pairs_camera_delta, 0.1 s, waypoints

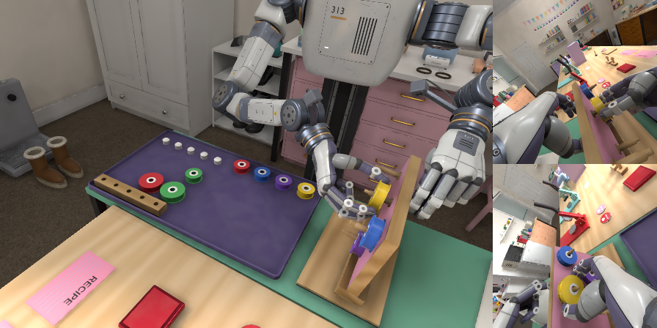R 228 56 575, 85 42 -31, -51 80 -30, 51, tips 15 13 125, 24 79 125, 6 80 125, -10 43 56, -22 42 51. L 296 67 555, -31 85 42, 43 -27 86, 46, tips 15 -16 124, 24 -77 125, 7 -77 125, -10 -40 66, -21 -39 59. Base. Camera 535, 6 -79 -60

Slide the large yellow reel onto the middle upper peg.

R: position x=+10 y=+5 z=-4 rotation rx=+0.0 ry=+0.1 rz=+0.1 grip=-14 thumb thumb_x=+1 thumb_y=+11 thumb_z=-1 index index_x=+0 index_y=-6 index_z=+0 middle middle_x=+0 middle_y=-6 middle_z=-1 ring ring_x=+0 ring_y=+0 ring_z=+0 little little_x=+0 little_y=+0 little_z=+0 | L: position x=+0 y=+0 z=-1 rotation rx=+0.2 ry=-0.6 rz=+0.1 grip=+1 thumb thumb_x=+0 thumb_y=+1 thumb_z=-1 index index_x=-1 index_y=+0 index_z=+1 middle middle_x=+0 middle_y=+0 middle_z=+0 ring ring_x=+0 ring_y=+0 ring_z=+0 little little_x=+0 little_y=+0 little_z=-1 | base forward=+0 left=+0 turn_left=+0.0
